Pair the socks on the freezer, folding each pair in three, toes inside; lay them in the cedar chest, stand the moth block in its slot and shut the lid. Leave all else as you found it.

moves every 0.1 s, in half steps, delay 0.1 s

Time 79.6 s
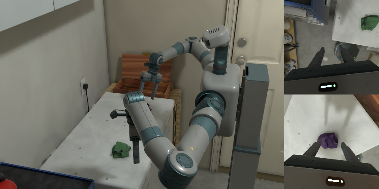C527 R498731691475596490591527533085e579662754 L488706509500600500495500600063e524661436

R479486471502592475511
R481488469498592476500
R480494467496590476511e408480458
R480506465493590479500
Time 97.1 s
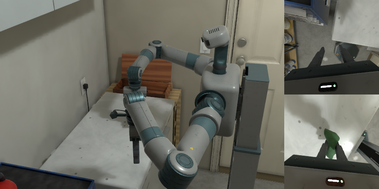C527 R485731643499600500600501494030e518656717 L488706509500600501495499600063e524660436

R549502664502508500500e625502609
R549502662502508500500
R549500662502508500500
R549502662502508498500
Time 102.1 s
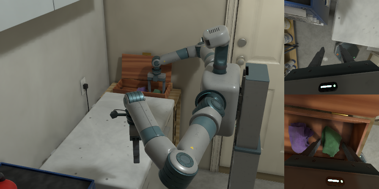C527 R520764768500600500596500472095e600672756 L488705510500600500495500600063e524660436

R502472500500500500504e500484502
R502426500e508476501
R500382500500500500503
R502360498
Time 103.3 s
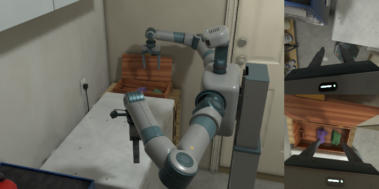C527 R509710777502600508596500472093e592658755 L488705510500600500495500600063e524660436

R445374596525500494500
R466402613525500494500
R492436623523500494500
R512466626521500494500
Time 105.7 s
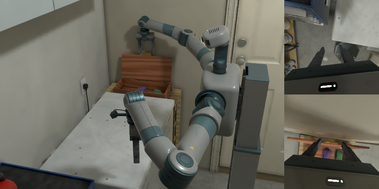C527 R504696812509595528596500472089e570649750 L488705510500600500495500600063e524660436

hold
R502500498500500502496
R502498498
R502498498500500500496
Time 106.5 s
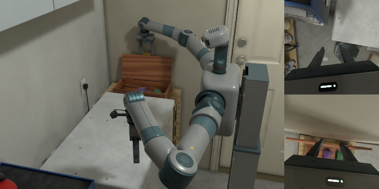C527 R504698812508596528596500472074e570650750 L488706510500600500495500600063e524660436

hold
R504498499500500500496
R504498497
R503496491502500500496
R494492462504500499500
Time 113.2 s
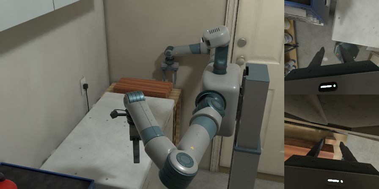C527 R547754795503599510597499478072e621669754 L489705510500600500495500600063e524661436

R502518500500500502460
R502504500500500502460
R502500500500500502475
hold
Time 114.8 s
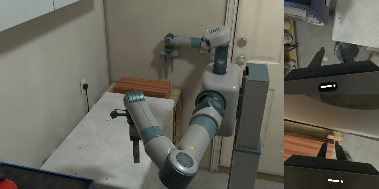C527 R545729793502599510598500478030e622667754 L488705510500600500495500600063e524661436

hold
R502528500500506500530
R502558498500510500540
R504582499500512500540
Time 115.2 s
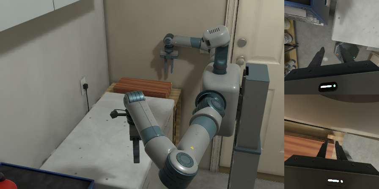C527 R544730793502599510597500477047e621667754 L489705510500600500495500600063e524661436

R504584501500510500500
R505580503
R505572503
R504552501
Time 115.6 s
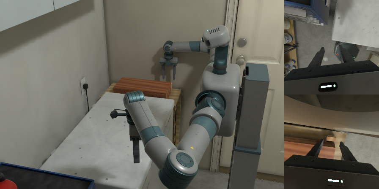C527 R545744793503599509596499472071e621668754 L488705510500600500495500600063e524661436

R502528502
R502510500
hold
hold
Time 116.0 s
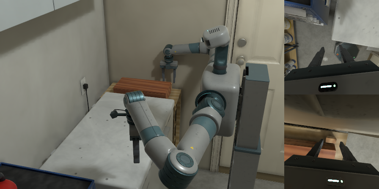C527 R545749794503600509596500472071e620669754 L488705510500600500495500600063e524661436

hold
R500512500500502500500
R500526502
R501538504
R503540504
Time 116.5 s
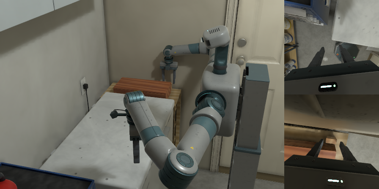C527 R545752794503600509596499471071e619669755 L489705510500600500495500600063e524661436

R503540504
R504538501
R502528502
R502514500500500502460
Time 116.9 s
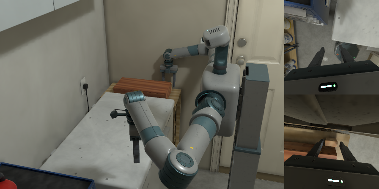C527 R545759795503600509596499471071e618670755 L488705510500600500495500600063e524661436

R502504500500500502460
R502498498500500502472
hold
R502492498
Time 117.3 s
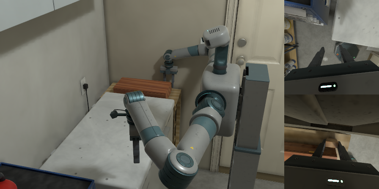C527 R545760795503600509596500471049e618670755 L489705510500600500495500600063e524661436

R500464500
R500428500
R502402500
R502390498
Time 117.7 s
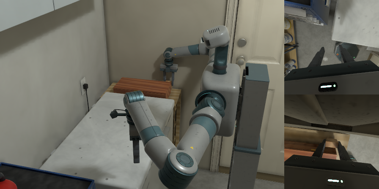C527 R545754795502600509596501471049e619670755 L488705510500600500495500600063e524661436

R502388498
R499390496
R489398484
R472410464
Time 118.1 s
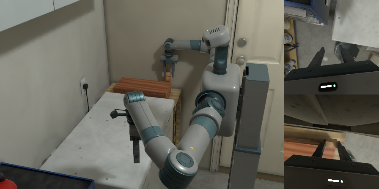C527 R545736795502600509596501471049e621668754 L489705510500600500495500600063e524661436

R445438434
R420466406
R405488388500500498500e426490508 Le498500502
R398496381e416488508
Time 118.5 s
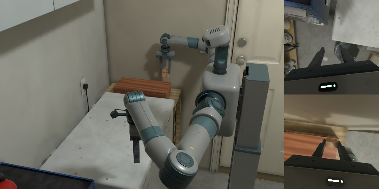C527 R535727784502599510596500471049e617667755 L489705510500600500495500600063e524661436

R397496379e410484505
R397496377e401488502
R397498377
R397498377
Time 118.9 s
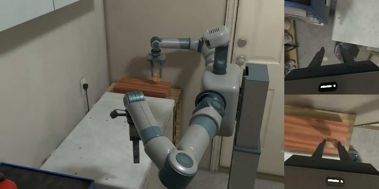C527 R518727765503599510596500471049e603665756 L488706510500600500495500600063e524661436

R397498377
R397498377
R397498379
R397500379
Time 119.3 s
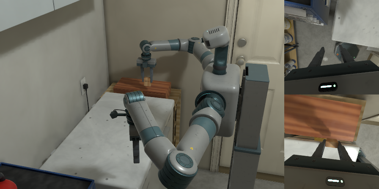C527 R501727745503599510596500471049e584664755 L488706510500600500495500600063e524661436

R399506381
R405516388e380498459
R432534416
R459550450
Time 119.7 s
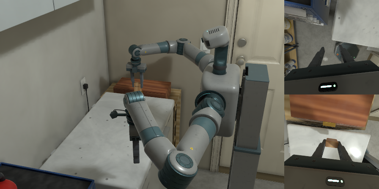C527 R484728727504599510596499471049e564664750 L488706509500600500495500600063e524661436

R484560478
R497562494
R502556500
R502546500
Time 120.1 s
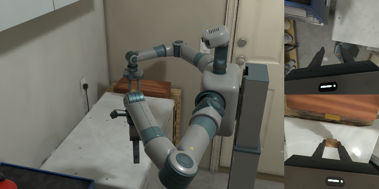C527 R480738722503600509596500471049e557667747 L488706509500600500495500600063e524661436

R502528500
hold
hold
hold
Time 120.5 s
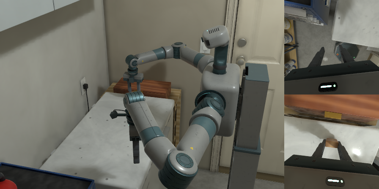C527 R480743722503600509596500471049e557669747 L488706509500600500495500600063e524661436

R502500500500500500526
hold
hold
hold
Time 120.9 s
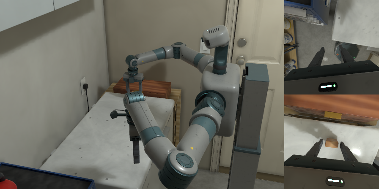C527 R480743722503600509596500471075e557669747 L488706509500600500495500600063e524661436

R502492500500500500503
R502460500
R503426504504500499506
R506418523517500495500
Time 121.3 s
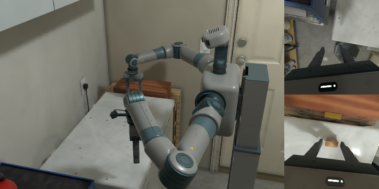C527 R480740722503600509596500471084e557669747 L488706509500600500495500600063e524661436

R510438547537500490506
R512478575558498482500
R515514595569498479500e445488471
R516542599564498481500e456506477
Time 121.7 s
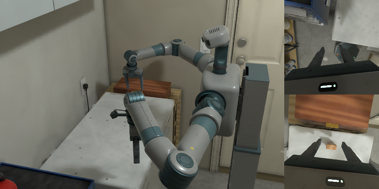C527 R482732730509595530596500471090e554664745 L489706509500600500495500600063e524661436

R517558590549498488500
R515550564529498493500
R512534537514498498503
R507516515506500499500
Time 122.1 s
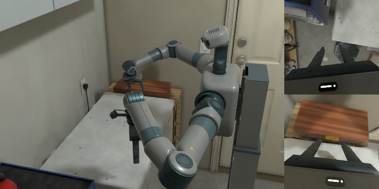C527 R484740743516583553596500472090e549665743 L488706509500600500495500600063e524661436

R503504506
hold
hold
hold
hold
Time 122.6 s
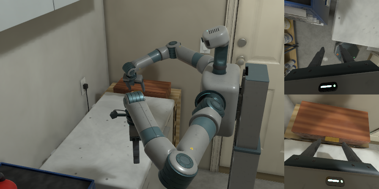C527 R484741744516582554596500472093e549666743 L488706509500600500495500600063e524661436

hold
R506512509
R507526519
R510538527
R511540529500500500496
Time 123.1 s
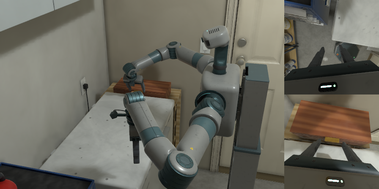C527 R484743746516582554596500472093e549667743 L488706509500600500495500600063e524661436

R507530521
R506516511500500500496
hold
R502500500500500500496
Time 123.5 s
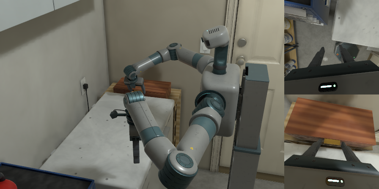C527 R486748749516582554596500472086e551670744 L488706509500600500495500600063e524661436

hold
R502498500500500502496
hold
R502498500500500500496
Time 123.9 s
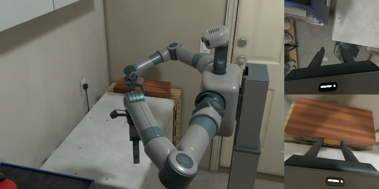C527 R486749749516582554596500472078e551670744 L488706509500600500495500600063e524661436

hold
R502498500500500500496
hold
R500498502500500502496
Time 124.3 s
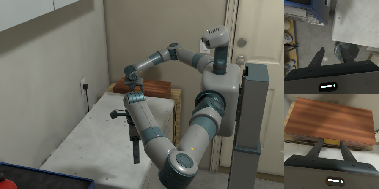C527 R486748749516582554596500472070e551670744 L488706509500600500495500600063e524661436

hold
R500492502
R501462506496500501500
R504426512494500503500
R505398519490500504500
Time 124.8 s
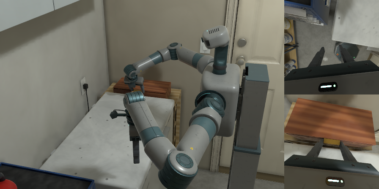C527 R486746749516583553596499472070e551669744 L488706509500600500495500600063e524661436

R509386529490500504500
R512386539490500504500
R516390546492500503500
R517394556492500503500
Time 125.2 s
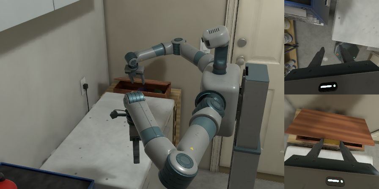C527 R487729754514586548596500472070e557662747 L488706509500600500495500600063e524661436

R520400564492500503500
R522406573492500503500
R525414581490500504500
R526424587490500504500
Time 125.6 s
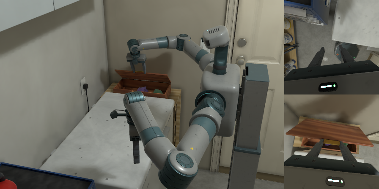C527 R490713764513589543596500472070e564656749 L488706509500600500495500600063e524661436

R527432593490500504500
R530440598492500503500e527476506
R531450602492500503500
R532460606492500503500
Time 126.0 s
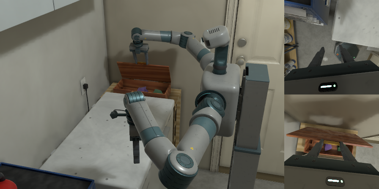C527 R494702778511592538596500472070e570652751 L488706509500600500495500600063e524661436

R532470608492500503500
R532480610492500503500
R532488608492500503500
R528496595494500503500
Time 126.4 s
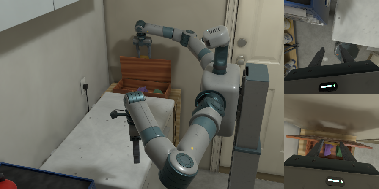C527 R499697796510594532596500472070e573650751 L489706509500600500495500600063e524661436

R523502577496500501500
R518504560498500500500
R516506548498500500500
R511504531
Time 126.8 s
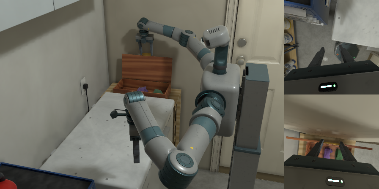C527 R503698809509595529596500472070e571650751 L488705510500600500495500600063e524661436

hold
R503498504
hold
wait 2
R502498498500500500522
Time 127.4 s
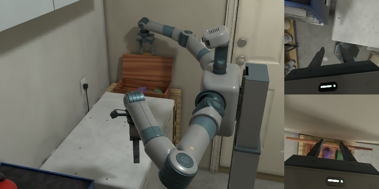C527 R504698812509595529596500472070e570650750 L489705510500600500495500600063e524661436

hold
hold
hold
R500474490
